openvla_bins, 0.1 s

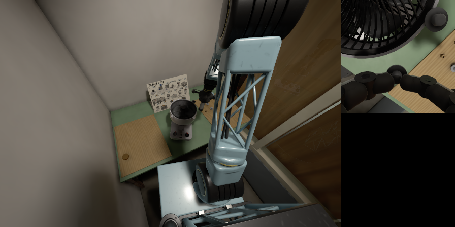R 248 -51 902, 1 58 81, 44 -73 52, 6, tips 0 -18 158, 30 96 176, 0 12 161, -30 95 176. Base. Camera 1700, 0 -62 -78

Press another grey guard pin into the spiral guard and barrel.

118 131 111 128 140 144 0 128 128 128 128 128 128 128 128 128 128 128 128 128 128 128
